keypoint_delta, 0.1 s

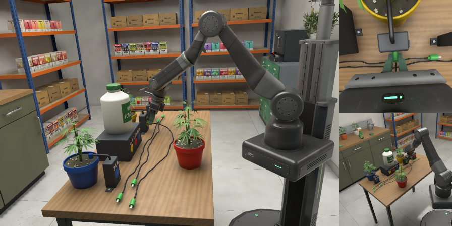R -123 461 1236, -34 94 5, 14 0 99, 14. Base. Camera 513, -2 32 95, 100 5 0

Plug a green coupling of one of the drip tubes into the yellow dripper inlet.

R501500500500501488503501510 B500500500
